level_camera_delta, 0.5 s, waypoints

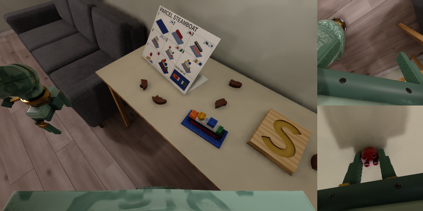R 735 561 102, 0 100 -2, -30 -2 -95, 30. L -374 467 258, -1 100 1, -1 -1 100, 110. Base. Head 0 56. Camera 580, 0 83 56, 100 0 0

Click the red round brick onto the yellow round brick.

R457452514500503500470 L500500500 B500500500
